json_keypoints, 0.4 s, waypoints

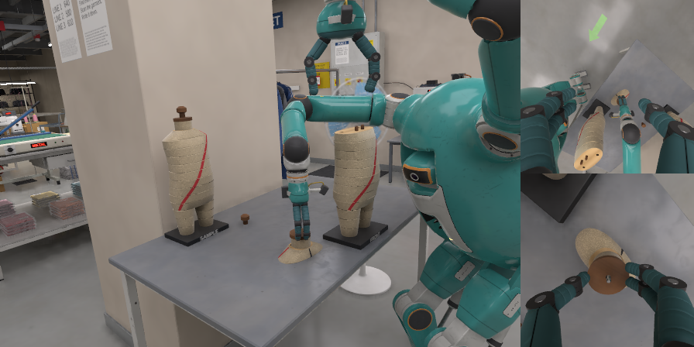R 475 -31 789, 0 2 -100, 8 100 2, 49, tips 0 -33 145, 12 33 146, -12 33 146. L 428 204 1185, 0 0 -100, 97 -25 0, 89, tips 0 54 146, 12 -52 147, -12 -53 147. Base. Camera 658 879 1195, -9 -97 -24, -99 11 -7
{"right": {"points": [475.2, -32.9, 908.6, 472.2, -65.0, 788.0, 477.9, 3.5, 789.3], "thumb": [0.0, -32.9, 144.9], "index": [11.5, 32.6, 146.4], "middle": [-11.5, 33.2, 146.2]}, "left": {"points": [427.3, 204.1, 1304.8, 480.6, 190.0, 1185.0, 374.8, 217.3, 1184.6], "thumb": [0.0, 53.9, 145.7], "index": [11.5, -52.3, 146.7], "middle": [-11.5, -52.6, 146.6]}, "base": [0.0, 0.0, 0.000]}

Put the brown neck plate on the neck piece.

{"right": {"points": [476.1, -32.4, 908.8, 472.1, -65.7, 788.4, 478.0, 4.4, 789.3], "thumb": [0.0, -34.9, 145.1], "index": [11.5, 34.1, 146.5], "middle": [-11.5, 34.8, 146.3]}, "left": {"points": [427.9, 204.4, 1304.7, 481.4, 190.3, 1184.9, 375.1, 217.7, 1184.5], "thumb": [0.0, 54.9, 145.6], "index": [11.5, -52.7, 146.7], "middle": [-11.5, -53.0, 146.5]}, "base": [-0.1, 0.1, 0.000]}
